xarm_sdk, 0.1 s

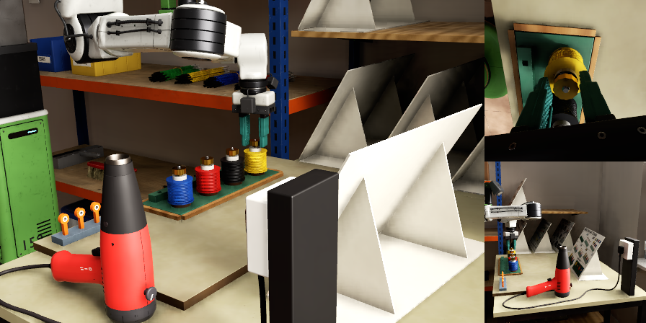R 582 262 110, 0 0 -100, 97 25 0, 36. Base. Camera 1458 -906 484, -59 76 -28, 79 61 -3
arm.set_servo_cartesian([582.1, 262.2, 109.8, 179.9, -0.1, 104.4])
arm.set_gripper_position(328)
base.move(0.0, 0.0, 0.0)

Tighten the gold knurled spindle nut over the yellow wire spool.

arm.set_servo_cartesian([582.0, 262.1, 110.0, 179.9, -0.1, 104.4])
arm.set_gripper_position(3)
base.move(0.1, 0.0, 0.0)
